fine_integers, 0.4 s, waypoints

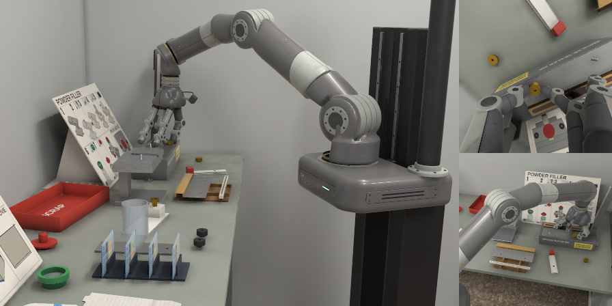R 361 -643 98, 4 3 -100, 78 62 5, 19, tips 0 -23 175, 30 107 171, 0 19 177, -30 109 170. Base. Camera 819 1273 493, -32 -92 -22, -94 33 2
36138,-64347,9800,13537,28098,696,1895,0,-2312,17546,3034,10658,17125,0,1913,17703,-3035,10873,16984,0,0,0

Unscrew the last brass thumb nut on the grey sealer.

36147,-64380,9986,8045,30226,757,1826,0,-2409,17540,3034,10810,17058,0,2038,17710,-3034,10841,17019,-7,-2,-1
